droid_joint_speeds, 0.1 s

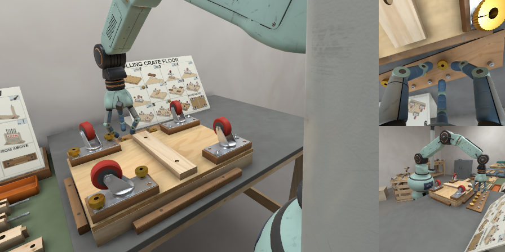R joints -8 51 67 -1 54 -36, 612 85 62, 0 0 -100, 71 70 0, 42, tips 0 -29 146, 25 15 146, -25 15 146. Torso joints 277. Base. Camera -81 286 352, 76 -53 -39, -59 -81 -5

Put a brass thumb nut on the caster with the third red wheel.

[-0.01, 0.16, -0.04, 0.00, -0.12, 0.02, 0.70, 0.000, 0.000, 0.000, 0.000, 0.000, 0.000, 0.000, 0.000, 0.000, 0.000, 0.000, 0.000, 0.00]
